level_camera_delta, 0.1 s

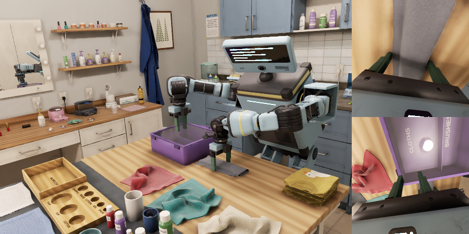R -3 439 1343, 1 100 1, 77 -1 64, 38. L 178 604 1225, 0 100 0, 77 0 64, 93. Base. Camera 619, -2 27 96, 100 7 0

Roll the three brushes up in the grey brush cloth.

L503500502500500500497 B500500500
